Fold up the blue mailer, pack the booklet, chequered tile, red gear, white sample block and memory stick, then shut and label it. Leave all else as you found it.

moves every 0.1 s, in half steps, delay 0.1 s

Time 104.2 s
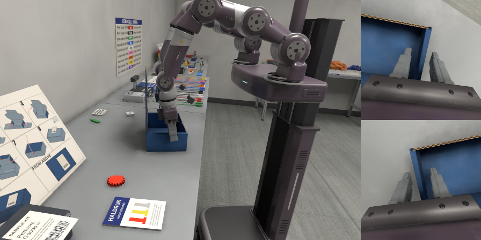C521 R492602527517599502515500401040e513484537 L500603470517598503514500401040e521483468

R502494501 L503496499
R502482501e498486499 L503482499e496484500
R502466501e496470498 L502466501e494466499
R501452498e498458499 L502454501e496456500
R503448499e500454500 L504448500e500452500
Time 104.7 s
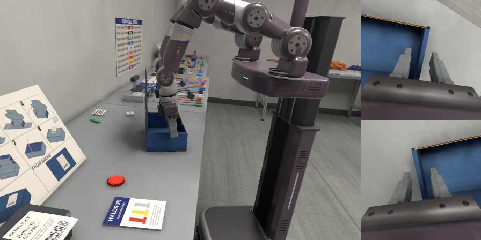C521 R492598527517599502515500401040e513480537 L500599470517598503514500401040e520479468

R502446501e500452500 L503446499e503450499
R502450501e500456500 L502450501e500456500
R502462501e496466498 L502462501e497464501
R502478501e495480497 L502478501e496480500
hold
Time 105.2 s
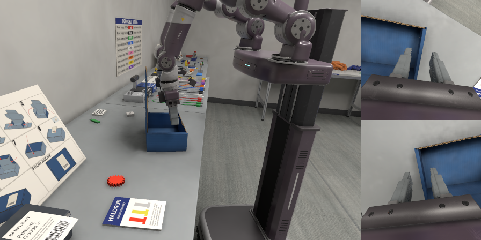C521 R492585527517599502515500401040e513467537 L500586470517598502514500401040e520466468

hold
hold
hold
hold
R513502455501506503486 L506502456500506504486
R523506411499510506500 L511506414500510509500
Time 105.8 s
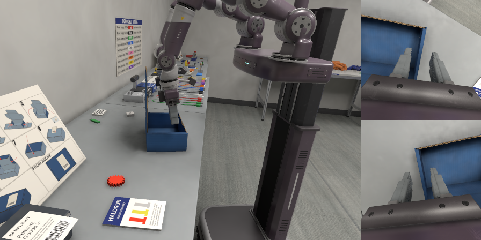C521 R492584527517599502515500401040e513466536 L500585470517598503514500401040e520465468

R528508391498510508500 L513508395502512510500
R528508391498510508500 L514508393502512510500
R529508394498510508500 L512508397500512509500
R528508396497510507500 L513506400498512508500
R527508398497510507500 L512506401498512508500
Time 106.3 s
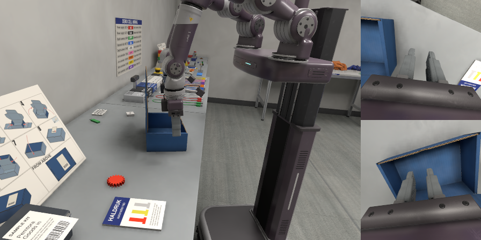C521 R499587500510599501505501400026e521468519 L503588444509600503504503400026e523465449

R527506398497510507500 L510506401499512511500
R528508396497510507500 L513508400499512511500
R528508396496510509500 L513506404498512508500
R527508398497510510500 L508502442
R525506403497510507500 L502498481499502502500
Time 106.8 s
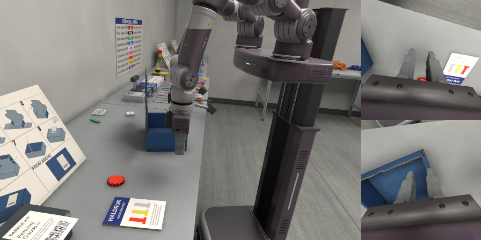C521 R507589472504600499496499400026e531475503 L506590417501600503492503400026e529468429

R516502443
R506500483497502501500
hold
R502498501
hold
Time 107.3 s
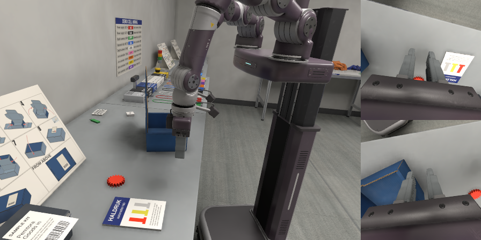C521 R510590458500600498491498400026e537481497 L506590414500600503491503400026e530468427

hold
hold
R501496503 L502496505
hold
hold
